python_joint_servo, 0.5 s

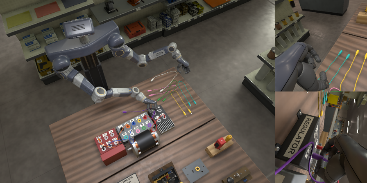R joints -34 69 -110 43 3 -47 40, 542 272 80, 85 -18 -50, 22 98 3, 1, tips 18 35 106, 19 57 107, 6 45 63, -10 43 56, -22 42 51. L joints 80 43 -19 81 42 -84 7, 397 624 202, 35 -29 -89, -64 -76 0, 14, tips 17 -26 107, 17 -68 108, 6 -43 74, -10 -40 66, -21 -39 59. Torso joints 671. Base. Camera 1181 -140 1587, -50 22 -84, 48 88 -5
right.servo_j([-0.586, 1.197, -1.915, 0.754, 0.054, -0.821, 0.694])
right.gripper.move(0.001)
right.move_thumb(0.018, 0.035, 0.106)
right.move_index(0.019, 0.057, 0.107)
right.move_middle(0.006, 0.045, 0.063)
right.move_ring(-0.010, 0.043, 0.056)
right.move_little(-0.022, 0.042, 0.051)
left.servo_j([1.403, 0.745, -0.338, 1.419, 0.725, -1.473, 0.129])
left.gripper.move(0.014)
left.move_thumb(0.017, -0.026, 0.107)
left.move_index(0.017, -0.068, 0.108)
left.move_middle(0.006, -0.043, 0.074)
left.move_ring(-0.010, -0.040, 0.066)
left.move_little(-0.021, -0.039, 0.059)
torso.move(0.671)
base.move(0.000, 0.000, 0.000)

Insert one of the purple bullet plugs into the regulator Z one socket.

right.servo_j([-0.590, 1.197, -1.912, 0.754, 0.061, -0.823, 0.687])
right.gripper.move(0.005)
right.move_thumb(0.018, 0.032, 0.106)
right.move_index(0.018, 0.060, 0.108)
right.move_little(-0.021, 0.041, 0.051)
left.servo_j([1.403, 0.746, -0.338, 1.420, 0.725, -1.474, 0.130])
left.gripper.move(0.015)
left.move_index(0.018, -0.068, 0.108)
left.move_ring(-0.010, -0.041, 0.066)
